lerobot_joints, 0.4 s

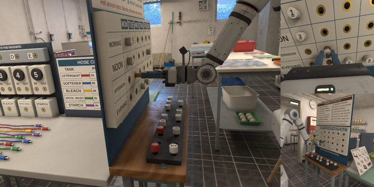R joints -23 23 125 18 -60 -6, 669 190 1094, 99 12 1, 13 -99 -6, 25. Torso joints 462. Camera 400 917 1249, 36 -89 -28, -93 -36 -7
{"j1.pos": -22.7, "j2.pos": 23.0, "j3.pos": 124.9, "j4.pos": 18.1, "j5.pos": -59.8, "j6.pos": -6.1, "grip.pos": 23, "t1.pos": 462.1}

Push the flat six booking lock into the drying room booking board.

{"j1.pos": -21.7, "j2.pos": 25.5, "j3.pos": 120.4, "j4.pos": 17.2, "j5.pos": -57.7, "j6.pos": -6.1, "grip.pos": 0, "t1.pos": 462.1}
